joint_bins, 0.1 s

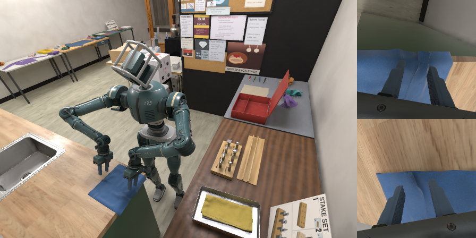R joints 88 44 -113 124 50 -73 8, 420 -165 123, 40 -5 -92, -91 12 -40, 38. L joints 91 28 -115 114 53 -65 2, 449 68 122, 42 -7 -90, 90 -12 43, 36. Torso joints 507. Base. Camera 847 563 1005, -73 -32 -61, -35 93 -7

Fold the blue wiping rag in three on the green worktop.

130 129 130 129 137 127 125 89 130 130 130 130 136 127 125 83 128 128 128 128
